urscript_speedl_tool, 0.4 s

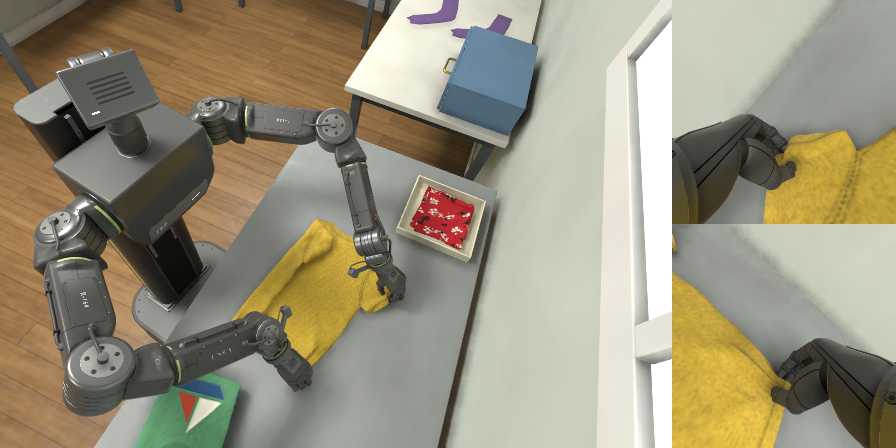R 6 985 198, -2 100 1, 82 2 -58, 11, tips 14 30 103, 18 53 104, 4 55 105, -10 52 102, -23 54 92. L 238 984 405, -1 100 0, -82 -1 58, 11, tips 13 -32 102, 17 -53 104, 4 -57 104, -10 -54 102, -23 -56 92. Base. Camera 1797, 8 84 54, 99 -10 0

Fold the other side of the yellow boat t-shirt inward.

speedl(in_tool([0.000, 0.000, 0.000, 0.00, 0.00, 0.00]), a=5) # right
rq_move(255) # right
set_thumb([0.000, 0.012, -0.004]) # right
set_index([0.000, -0.010, -0.002]) # right
set_middle([0.000, -0.006, -0.003]) # right
set_ring([0.000, -0.005, 0.000]) # right
set_little([-0.001, -0.006, 0.000]) # right
speedl(in_tool([0.000, 0.000, 0.000, 0.00, 0.00, 0.00]), a=5) # left
rq_move(254) # left
set_thumb([0.001, -0.009, -0.002]) # left
set_index([0.000, 0.011, -0.002]) # left
set_middle([0.000, 0.006, 0.000]) # left
set_ring([0.000, 0.011, 0.000]) # left
set_little([0.000, 0.010, 0.000]) # left
set_base([0.000, 0.000, 0.000])
